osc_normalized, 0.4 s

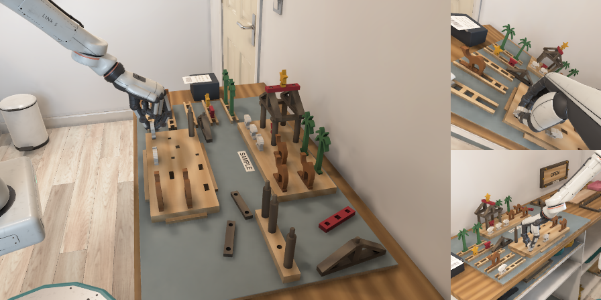R 547 188 85, 2 -1 -100, 94 -33 2, 7, tips 21 52 176, 33 80 178, 8 82 178, -14 60 80, -31 59 72. Base. Camera 280 -807 630, 40 74 -54, 88 -48 -1

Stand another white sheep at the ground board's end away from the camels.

[-0.002, 0.000, -0.035, 0.000, 0.000, 0.000, 1.00, 0.000, 0.000, 0.000, 0.000, 0.000, 0.000, 0.000, 0.000, 0.000, 0.000, 0.000, 0.000, 0.000, 0.000, 0.000, 0.000, 0.000, 0.000]
